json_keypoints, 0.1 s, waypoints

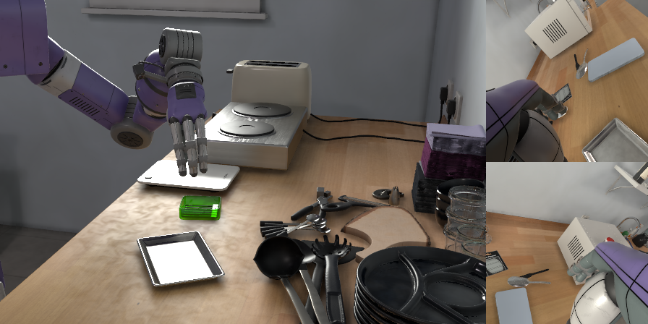R 459 72 1415, 0 0 -100, 100 0 0, 96, tips 15 -12 123, 21 106 124, 4 106 125, -13 107 122. L 369 386 1076, 16 1 -99, -90 42 -14, 96, tips 15 12 123, 21 -106 124, 4 -106 125, -13 -107 122. Camera 1218 -45 1394, -80 52 -32, 54 84 2
{"right": {"points": [459.5, 71.4, 1535.0, 401.4, 71.6, 1415.1, 517.4, 71.5, 1414.9], "thumb": [14.9, -12.0, 123.1], "index": [21.1, 105.6, 124.2], "middle": [3.9, 106.3, 125.3], "ring": [-12.6, 106.7, 121.6]}, "left": {"points": [350.1, 385.4, 1194.4, 317.4, 410.6, 1067.6, 421.4, 362.1, 1084.2], "thumb": [15.0, 12.0, 123.1], "index": [21.1, -105.7, 124.2], "middle": [4.0, -106.2, 125.3], "ring": [-12.6, -106.9, 121.5]}}

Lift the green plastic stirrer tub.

{"right": {"points": [459.1, 71.4, 1535.1, 401.1, 71.5, 1415.1, 517.1, 71.4, 1415.1]}, "left": {"points": [306.1, 386.5, 1138.4, 287.1, 423.7, 1011.9, 385.6, 366.4, 1033.3]}}
